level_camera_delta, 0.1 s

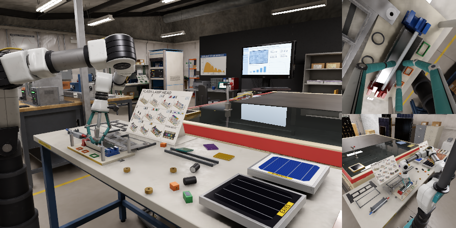R -358 324 1071, -14 98 -13, -69 -19 -70, 20, tips 0 -16 199, 14 8 200, -14 8 200. Base. Camera 374, 0 18 98, 100 2 0

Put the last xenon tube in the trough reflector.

R500499500500500500499t500500500i501500500m501500500
